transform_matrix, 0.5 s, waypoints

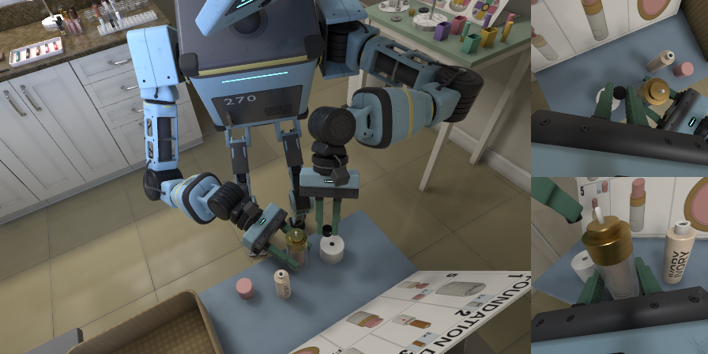R 579 43 45, 63 72 -29, 75 -66 1, 46. L 574 103 128, 52 -13 -84, -25 -97 -1, 19. Base. Camera 943 1 708, -68 -1 -74, 10 99 -11
right matrix: 0.186 0.752 0.632 0.579 0.221 -0.659 0.719 0.043 0.957 0.006 -0.289 0.045; gripper: 0.046
left matrix: 0.815 -0.253 0.521 0.574 -0.219 -0.967 -0.126 0.103 0.536 -0.012 -0.844 0.128; gripper: 0.019
base: 0.000 0.000 0.000

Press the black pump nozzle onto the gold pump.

right matrix: 0.181 0.756 0.629 0.579 0.221 -0.655 0.723 0.042 0.958 0.008 -0.285 0.045; gripper: 0.036
left matrix: 0.731 -0.504 0.460 0.549 -0.427 -0.864 -0.267 0.055 0.532 -0.001 -0.847 0.157; gripper: 0.000
